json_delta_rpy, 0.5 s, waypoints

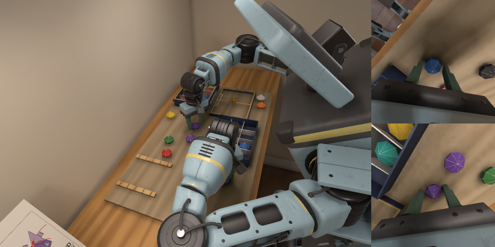R 534 -86 37, 0 0 -100, 61 79 0, 49. L 348 140 36, -1 -1 -100, 80 60 -1, 49. Base. Camera 231 609 693, 34 -68 -65, -92 -38 -9

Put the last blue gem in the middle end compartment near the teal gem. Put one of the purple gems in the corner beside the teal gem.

{"right": {"position": {"x": 0.0, "y": 0.1, "z": 0.1}, "rotation": {"roll": 0.0, "pitch": -0.1, "yaw": 0.0}, "grip": 0.31}, "left": {"grip": 0.30}}
